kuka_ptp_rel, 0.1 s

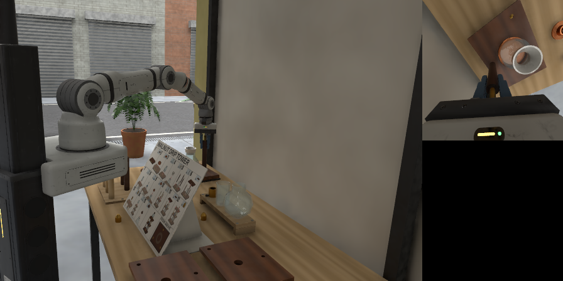R joints -4 76 41 0 63 147, 802 55 868, 0 0 -100, -60 80 0, 23. Torso joints 599. Base. Camera -591 -984 1293, 79 57 -22, 59 -81 3

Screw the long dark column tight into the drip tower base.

GRIP(13.3)
